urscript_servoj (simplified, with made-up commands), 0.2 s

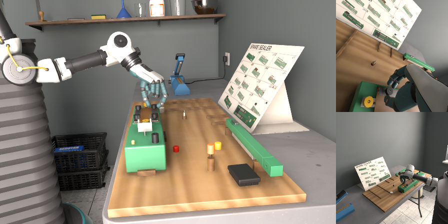R joints 10 10 92 -16 -75 44, 479 -363 95, -1 -1 -100, 73 -68 0, 24, tips 15 27 124, 24 66 125, 7 66 126, -10 40 64, -22 40 57. Torso joints 397. Base. Camera 121 -1201 315, 42 87 -27, 89 -45 -5
servoj([0.1754, 0.1777, 1.6117, -0.2738, -1.3065, 0.7699])
rq_move(192)
set_thumb([0.015, 0.027, 0.124])
set_index([0.024, 0.066, 0.125])
set_middle([0.007, 0.066, 0.126])
set_ring([-0.010, 0.040, 0.064])
set_little([-0.022, 0.040, 0.057])
set_torso([0.397])
set_base([0.000, 0.000, 0.0000])

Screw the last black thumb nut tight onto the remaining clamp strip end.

servoj([0.1056, 0.3363, 1.7051, 0.1406, -1.1759, 0.3289])
set_ring([-0.010, 0.040, 0.066])
set_little([-0.022, 0.040, 0.058])
set_base([0.000, 0.000, -0.0003])
